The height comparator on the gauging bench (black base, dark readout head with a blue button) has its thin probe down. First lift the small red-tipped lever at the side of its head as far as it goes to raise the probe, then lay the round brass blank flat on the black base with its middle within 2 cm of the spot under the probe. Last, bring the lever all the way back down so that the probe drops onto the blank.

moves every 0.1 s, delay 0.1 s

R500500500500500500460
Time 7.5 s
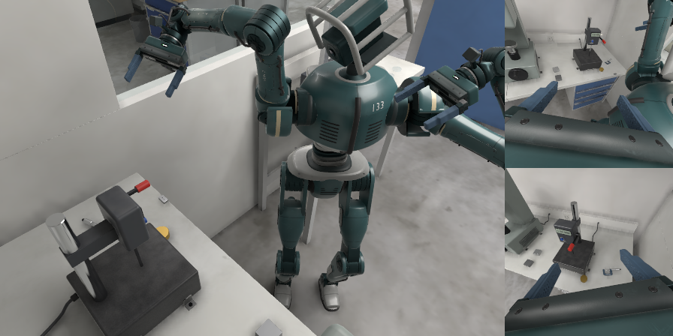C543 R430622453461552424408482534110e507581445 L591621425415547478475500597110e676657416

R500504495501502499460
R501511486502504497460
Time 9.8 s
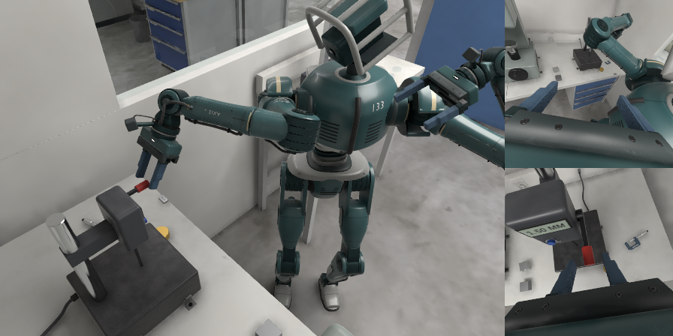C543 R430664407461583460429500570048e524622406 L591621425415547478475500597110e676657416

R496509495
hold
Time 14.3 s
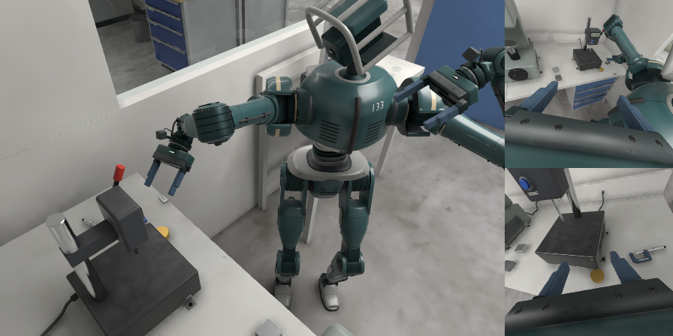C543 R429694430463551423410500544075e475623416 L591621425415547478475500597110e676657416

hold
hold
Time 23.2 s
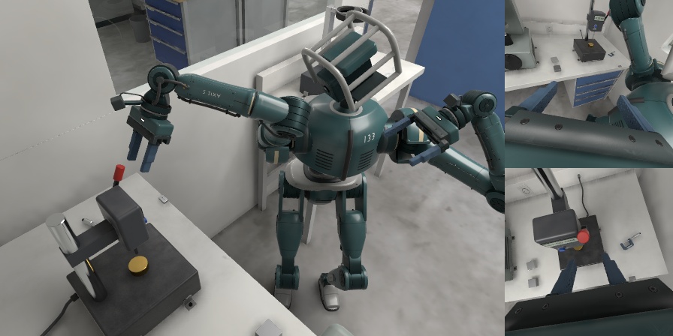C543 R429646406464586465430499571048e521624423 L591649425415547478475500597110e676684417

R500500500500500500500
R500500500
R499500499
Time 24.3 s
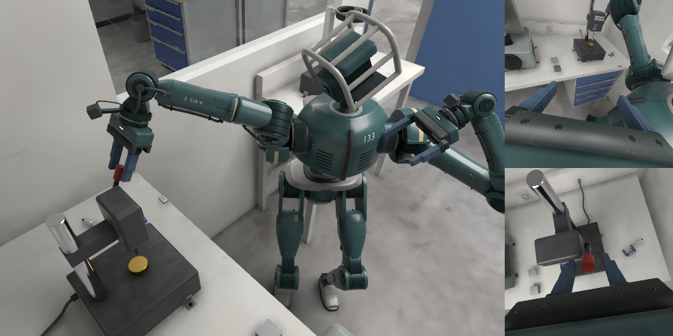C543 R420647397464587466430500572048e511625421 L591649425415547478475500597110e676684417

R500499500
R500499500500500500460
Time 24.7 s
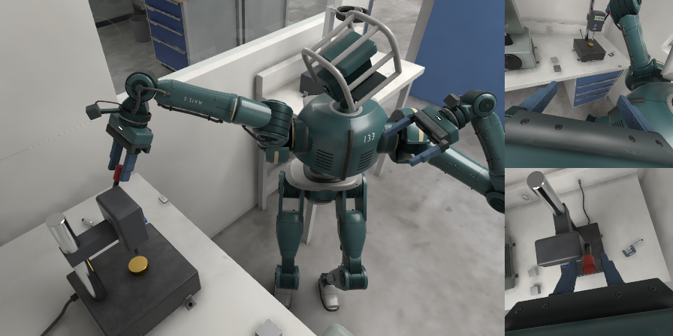C543 R420647397464587466430500572038e511625421 L591649425415547478475500597110e676684417

R500500500500500500467
hold
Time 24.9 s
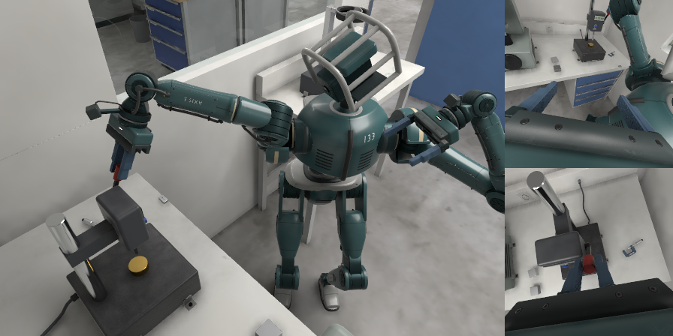C543 R420647397464587466430500572020e511625421 L591649425415547478475500597110e676684417

hold
R503503503
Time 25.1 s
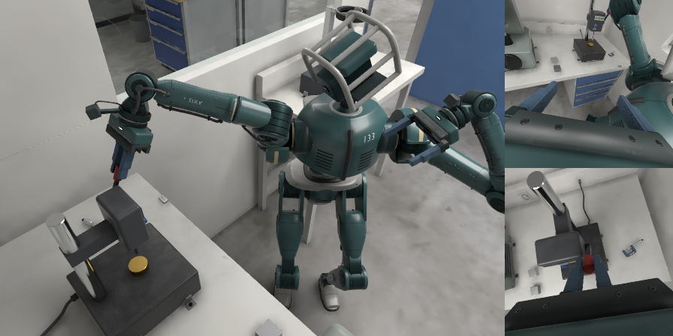C543 R420647397464587465430500572019e511625421 L591649425415547478475500597110e676684417

R508508508499500501500
R513515513
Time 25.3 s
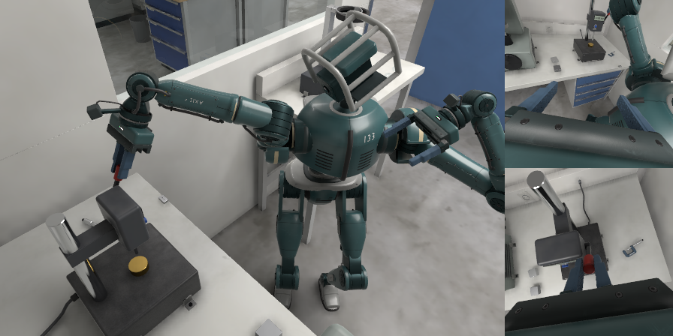C543 R421647398464586464430500571019e511625421 L591649425415547478475500597110e676684417

R515522516501500500500e522502499
R514528515501500500500
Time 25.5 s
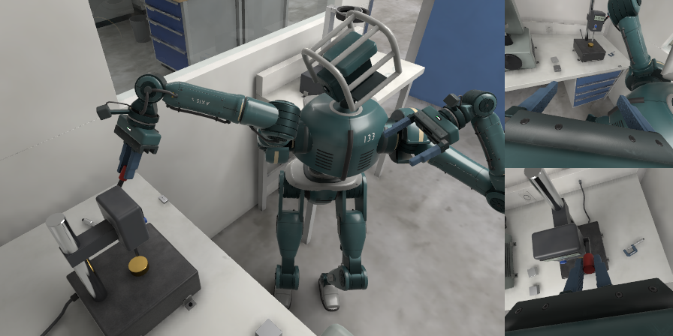C543 R424650400463585463430501571019e515625421 L591649425415547478475500597110e676684417

R512531512501500500500
R509533509
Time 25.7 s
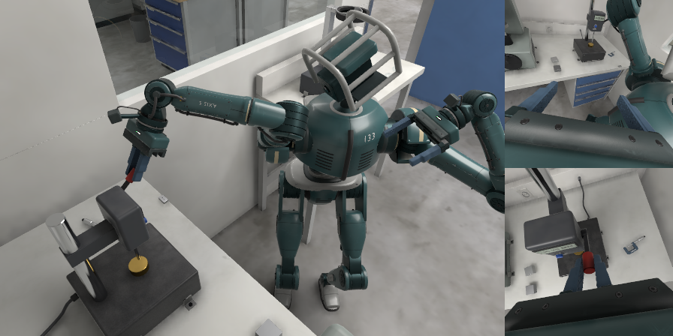C543 R427656403462584462430500571020e520625421 L591649425415547478475500597110e676684417

R505532506501501499500
R503529503501501499500
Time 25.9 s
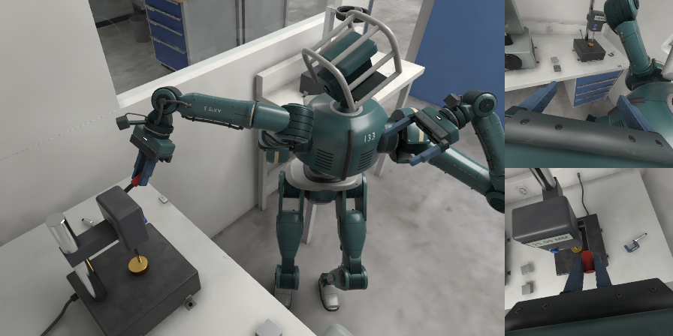C543 R428661405461583461430500571020e523627420 L591649425415547478475500597110e676684417

R500523501
R499516500
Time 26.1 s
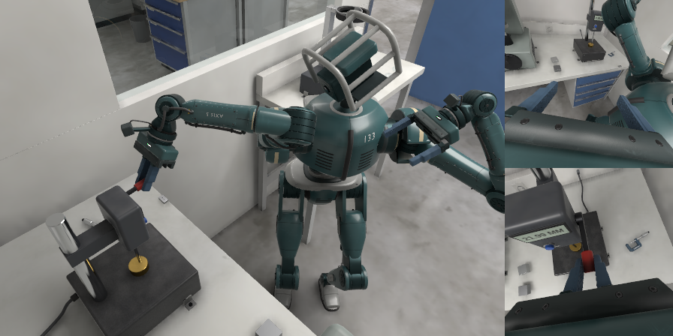C543 R429666405460583461430500571020e525628419 L591649425415547478475500597110e676684417

R499510500
hold
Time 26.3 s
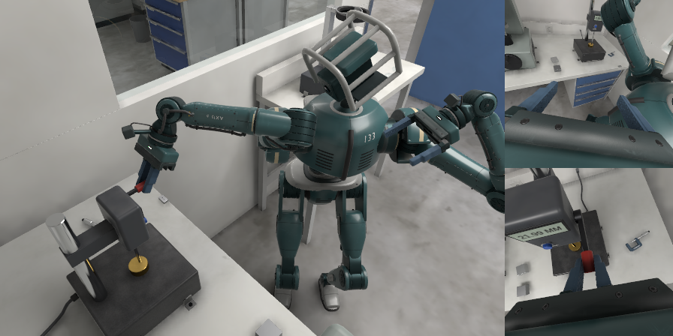C543 R429667405460583461430500571019e525629419 L591649425414547478475500597110e676684417

hold
R499510500502500499529
hold
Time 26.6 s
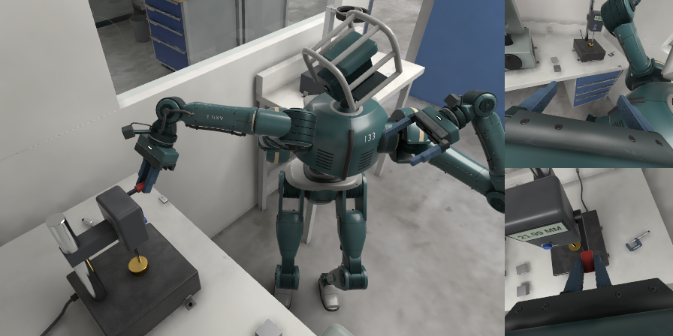C543 R429667405460583461430500571019e525629419 L591649425414547478475500597110e676684417

R499504499
hold
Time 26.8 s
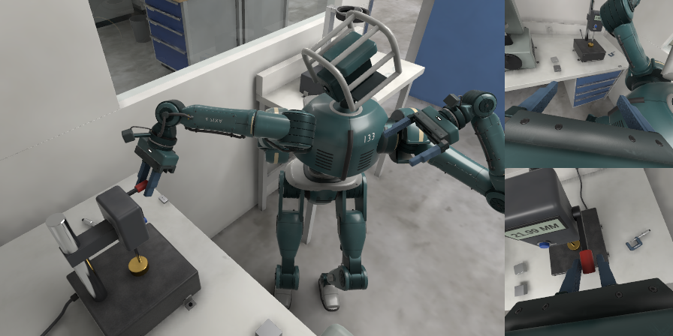C543 R428670405461584462430499571033e525630418 L591649424415547478475500597110e676684417

hold
hold
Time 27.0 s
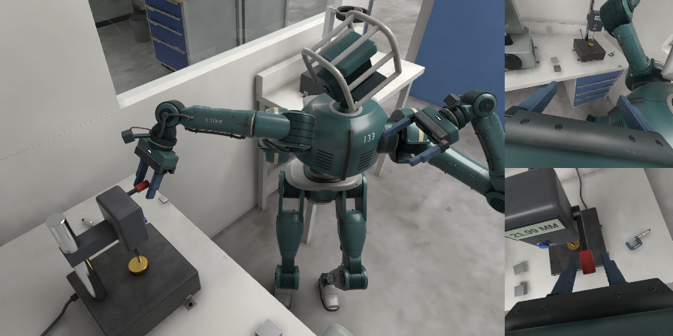C543 R429669405461584462430499571048e525630418 L591649425415547478475500597110e676684417

R502495503
R506484509
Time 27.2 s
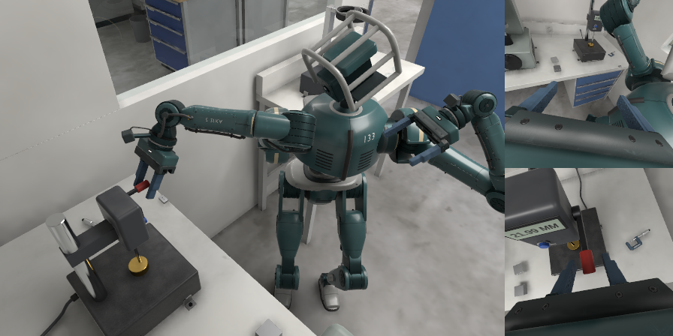C543 R428669405461584462430499571048e525630418 L591649425415547478475500597110e676684417

R508475520
R507471532
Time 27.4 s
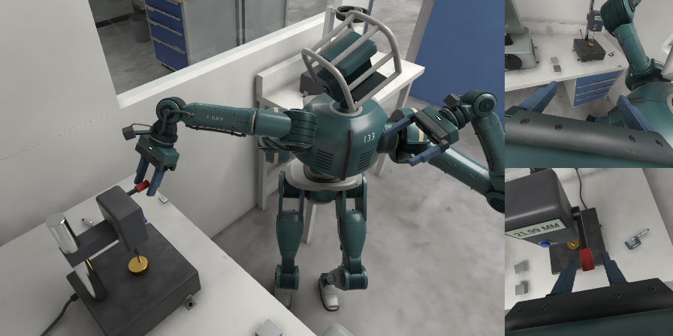C543 R430666407461584462430499571048e526629419 L591649425415547478475500597110e676684417

R503474538
R500481534
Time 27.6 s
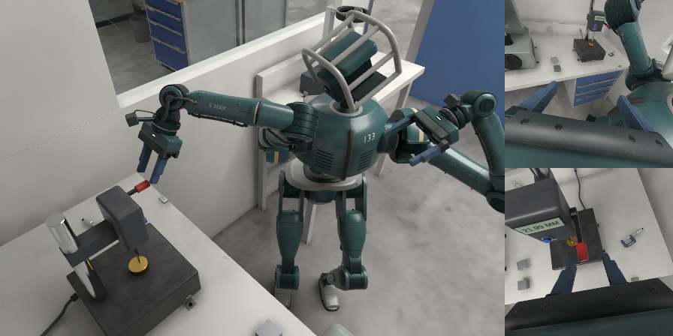C543 R431660413461584462430499571048e526625422 L591649425415547478475500597110e676684417

R498489523
hold
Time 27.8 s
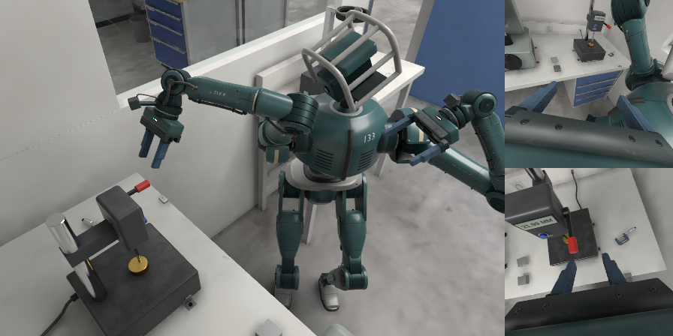C543 R431656421461584462430499571048e525622425 L591649425415547478475500597110e676684417

R499499502
hold
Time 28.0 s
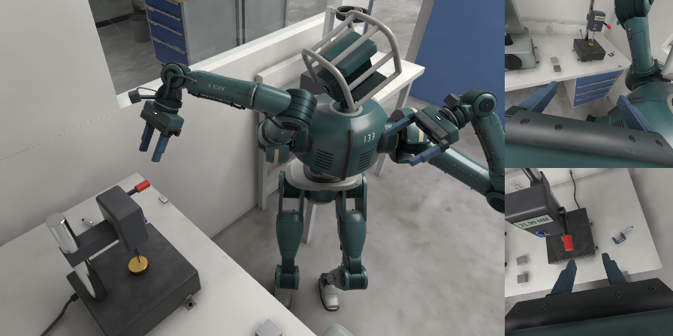C543 R431655423461584462430499571048e525621427 L591649425415547478475500597110e676684417

hold
hold
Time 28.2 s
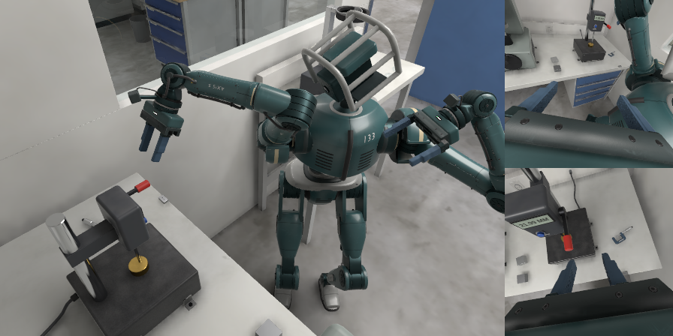C543 R431655423461584462430499571048e525621426 L591649425415547478475500597110e676684417

hold
hold
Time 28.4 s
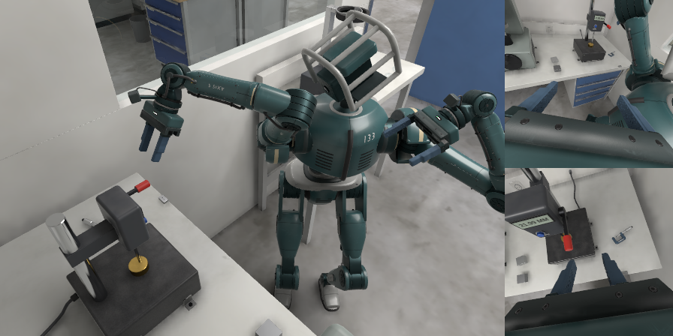C543 R431655423461584462430499571048e525621426 L591649425415547478475500597110e676684417

hold
hold
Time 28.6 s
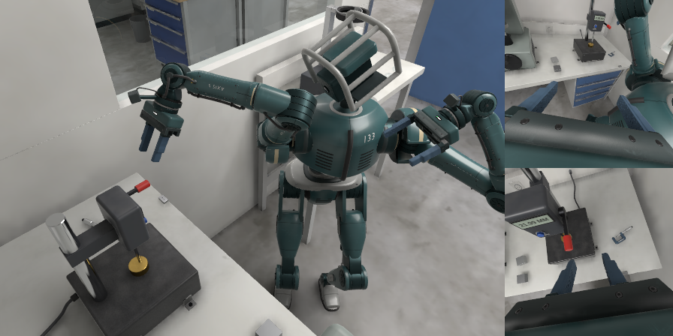C543 R431655423461584462430499571048e525621426 L591649425415547478475500597110e676684417

hold
hold
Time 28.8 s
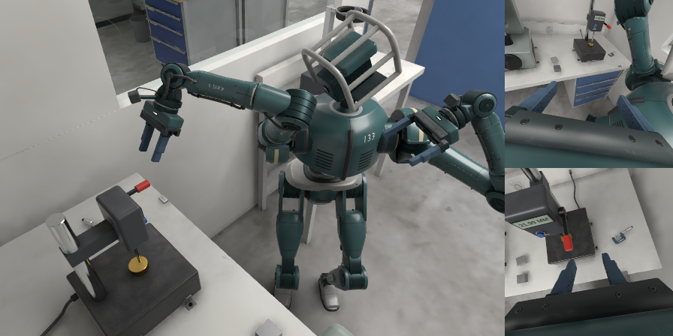C543 R431655423461584462430499571048e525621426 L591649425415547478475500597110e676684417

done
